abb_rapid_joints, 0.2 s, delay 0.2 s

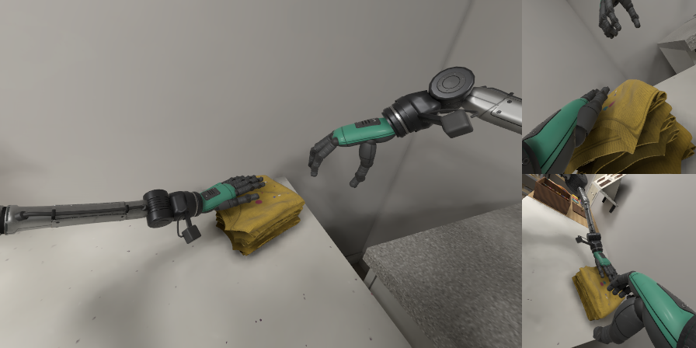R joints 107 63 -83 98 124 -65 -40, 523 -174 1044, 6 17 -98, 31 94 18, 70, tips 15 5 125, 21 89 126, 4 89 126, -13 90 122, -27 88 110. L joints 106 46 -119 98 61 6 30, 596 37 879, 31 -44 -84, -51 67 -54, 29, tips 56 -104 74, 27 -143 97, 5 -153 102, -18 -145 98, -40 -123 85. Torso joints 202. Base. Head -2 22. Camera 172 -3 1271, 85 -3 -53, -3 -100 1
T_ROB_R: MoveAbsJ [107.4,63.3,-82.9,97.6,124.2,-65.1,-40.1], vmax, fine, tool0;
T_ROB_R: g_MoveTo 69.5;
T_ROB_R: Set_thumb [14.6,4.8,124.6];
T_ROB_R: Set_index [20.7,89.3,125.7];
T_ROB_R: Set_middle [3.7,89.3,125.8];
T_ROB_R: Set_ring [-12.8,90.0,121.8];
T_ROB_R: Set_little [-26.8,87.6,109.6];
T_ROB_L: MoveAbsJ [106.3,45.9,-119.3,97.9,60.9,5.5,29.8], vmax, fine, tool0;
T_ROB_L: g_MoveTo 29.2;
T_ROB_L: Set_thumb [55.5,-104.0,74.3];
T_ROB_L: Set_index [27.0,-143.1,97.1];
T_ROB_L: Set_middle [4.8,-153.4,101.9];
T_ROB_L: Set_ring [-17.7,-145.0,97.5];
T_ROB_L: Set_little [-39.8,-122.6,85.2];
Set_torso [202.4];
Set_base [0.0,0.0,0.0];
Set_head [-1.9,22.0];

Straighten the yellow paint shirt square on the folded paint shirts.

T_ROB_R: g_MoveTo 69.8;
T_ROB_R: Set_thumb [14.7,4.5,124.5];
T_ROB_R: Set_index [20.5,89.2,125.7];
T_ROB_R: Set_middle [3.7,89.5,125.9];
T_ROB_R: Set_ring [-12.7,89.8,121.1];
T_ROB_R: Set_little [-27.5,91.3,108.2];
T_ROB_L: MoveAbsJ [93.1,48.2,-101.8,103.1,57.7,-6.0,24.8], vmax, fine, tool0;
T_ROB_L: g_MoveTo 29.1;
T_ROB_L: Set_thumb [55.5,-104.1,74.2];
T_ROB_L: Set_index [26.8,-143.3,96.9];
T_ROB_L: Set_middle [4.9,-153.3,102.1];
T_ROB_L: Set_ring [-17.7,-144.9,97.6];
T_ROB_L: Set_little [-40.2,-122.4,84.8];
Set_base [0.1,0.0,0.0];
